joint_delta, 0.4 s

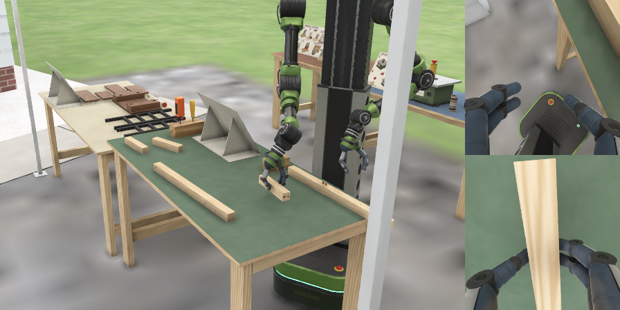R joints -24 19 58 -40 -60 -105, 584 -67 872, 1 0 -100, -81 58 -1, 29, tips 0 -22 144, 12 24 146, -12 24 146. L joints -40 -41 110 -16 -35 165, 240 187 873, 23 35 -91, 56 -81 -18, 59, tips 0 38 145, 12 -38 147, -12 -38 146. Torso joints 811. Base. Camera 2385 701 1815, -81 -44 -38, -47 88 0

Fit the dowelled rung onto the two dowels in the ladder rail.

R504495532507515497485t500533483i500470487m500470487 L500500500500500500501t500500500i500500500m500500500 B500500500
